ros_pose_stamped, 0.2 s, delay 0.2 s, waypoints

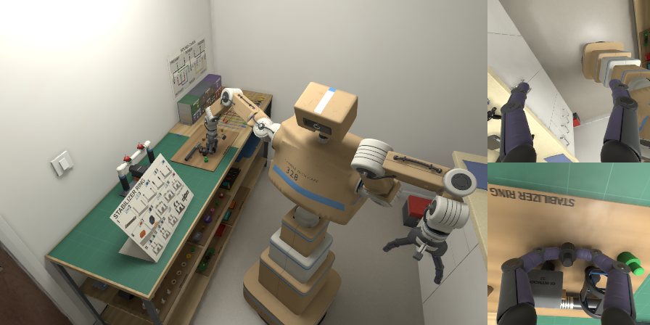R -24 -733 15, 0 0 -100, 88 48 1, 19, tips 0 -19 130, 0 16 130. L 222 454 384, 0 0 -100, 0 -100 0, 126, tips 0 75 146, 0 -74 147. Base. Camera 904 407 1164, -55 -52 -65, -69 72 1
right_pose: {position: {x: -0.0241, y: -0.7331, z: 0.0152}, orientation: {x: 0.511, y: 0.860, z: 0.003, w: 0.001}}
right_gripper: {position: 0.0187}
right_thumb: {thumb_x: 0.0000, thumb_y: -0.0193, thumb_z: 0.1297}
right_index: {index_x: 0.0000, index_y: 0.0159, index_z: 0.1304}
left_pose: {position: {x: 0.2224, y: 0.4540, z: 0.3844}, orientation: {x: -1.000, y: 0.000, z: 0.001, w: 0.000}}
left_gripper: {position: 0.1261}
left_thumb: {thumb_x: 0.0000, thumb_y: 0.0745, thumb_z: 0.1460}
left_index: {index_x: 0.0000, index_y: -0.0741, index_z: 0.1465}
base: {forward: 0.0000, left: 0.0000, turn_left: 0.000}

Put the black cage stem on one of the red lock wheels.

right_pose: {position: {x: -0.0241, y: -0.7328, z: 0.0871}, orientation: {x: 0.302, y: 0.953, z: 0.002, w: 0.002}}
right_gripper: {position: 0.0037}
right_thumb: {thumb_x: 0.0000, thumb_y: -0.0145, thumb_z: 0.1276}
right_index: {index_x: 0.0000, index_y: 0.0081, index_z: 0.1272}
left_pose: {position: {x: 0.2222, y: 0.4548, z: 0.3843}, orientation: {x: -1.000, y: 0.000, z: 0.000, w: 0.000}}
base: {forward: -0.0006, left: 0.0004, turn_left: 0.000}
